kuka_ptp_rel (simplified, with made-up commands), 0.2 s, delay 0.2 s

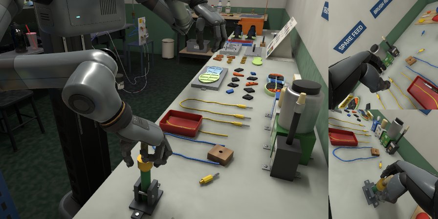R joints 23 48 -26 98 73 -68 -25, 563 -227 131, -12 1 -99, 58 81 -6, 44, tips 17 17 124, 26 77 124, 6 77 124, -13 40 66. L joints 16 52 -23 144 31 -97 55, 469 185 305, 0 0 -100, -100 0 0, 34, tips 17 -22 123, 26 -72 124, 6 -72 124, -13 -40 67. Torso joints 808. Base. Camera 881 -530 487, -57 68 -46, 76 65 0

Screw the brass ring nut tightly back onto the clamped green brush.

R: PTP_REL {A1 8.79, A2 -3.89, A3 -4.23, A4 -11.56, A5 4.29, A6 -12.71, A7 -23.85}
R: GRIP(43.5)
L: PTP_REL {A1 0.04, A2 -0.02, A3 -0.06, A4 -0.03, A5 -0.03, A6 0.01, A7 0.02}
L: GRIP(34.2)
